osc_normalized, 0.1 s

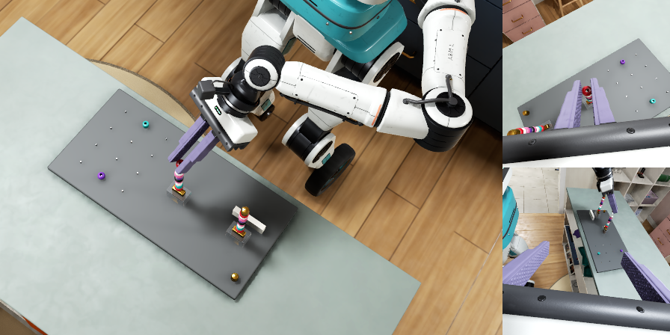R 365 -299 387, 21 80 -57, 98 -18 10, 128. L 604 106 195, 59 -14 -79, -23 -97 0, 16. Camera 961 460 1344, -35 -20 -91, -69 72 11

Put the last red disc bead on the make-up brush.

[0.000, 0.000, 0.000, 0.000, 0.000, 0.000, -1.00, 0.004, 0.000, -0.008, 0.000, 0.000, 0.000, 0.89]
